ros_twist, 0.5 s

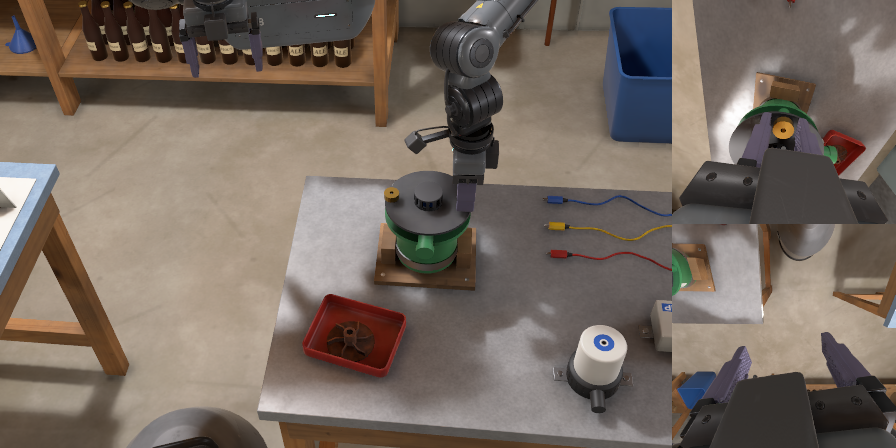R 299 -112 1158, 0 0 -100, 0 -100 0, 94. L 473 263 972, 0 0 -100, 98 -19 0, 34. Base. Camera 1409 34 1973, -67 1 -74, 8 100 -6

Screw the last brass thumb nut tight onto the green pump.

right_twist: {linear: {x: 0.000, y: 0.000, z: 0.000}, angular: {x: 0.00, y: 0.00, z: 0.00}}
right_gripper: {position: 0.094}
left_twist: {linear: {x: 0.000, y: 0.000, z: 0.000}, angular: {x: 0.00, y: 0.00, z: 2.16}}
left_gripper: {position: 0.034}
cmd_vel: {linear: {x: 0.000, y: 0.000}, angular: {z: 0.000}}
